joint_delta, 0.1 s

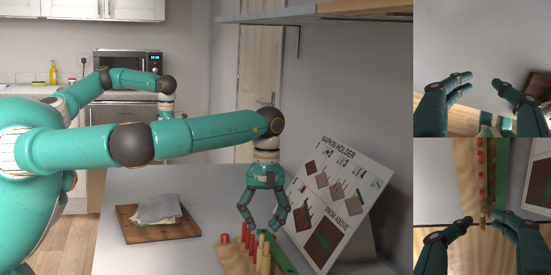R joints 119 74 -81 64 101 -94 18, 621 -388 139, 0 -1 -100, 100 -1 0, 32, tips 0 -25 145, 12 24 146, -12 25 146. L joints 128 90 -88 112 -72 89 -26, 471 289 144, -1 0 -100, 26 -97 -1, 34, tips 0 26 146, 12 -25 147, -12 -25 146. Torso joints 358. Base. Camera 295 -1336 559, 19 96 -22, 98 -19 3

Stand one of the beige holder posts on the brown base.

R471502502512495528504501t500498500i500501500m500500500 L500500500500500500500501t500500500i500500500m500500500
